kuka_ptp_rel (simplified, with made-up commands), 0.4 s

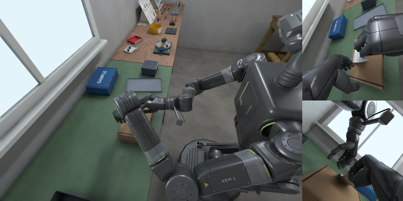R joints 53 6 -63 108 -23 -75 53, 552 85 946, 71 10 -70, 67 22 71, 0, tips 15 40 123, 21 51 125, 4 51 124, -12 48 121, -27 49 109. L joints 74 27 -42 82 62 -97 -7, 580 160 934, -13 18 -98, -69 69 22, 52, tips 15 -13 124, 21 -80 125, 4 -80 125, -13 -81 122, -27 -83 109. Torso joints 222. Base. Camera 389 470 1489, 17 -64 -74, -97 -26 0

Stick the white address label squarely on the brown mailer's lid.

R: PTP_REL {A1 -5.11, A2 1.56, A3 -3.07, A4 1.24, A5 -5.74, A6 1.13, A7 3.13}
L: PTP_REL {A1 0.30, A2 -2.00, A3 -0.85, A4 -1.91, A5 -1.12, A6 0.98, A7 0.15}
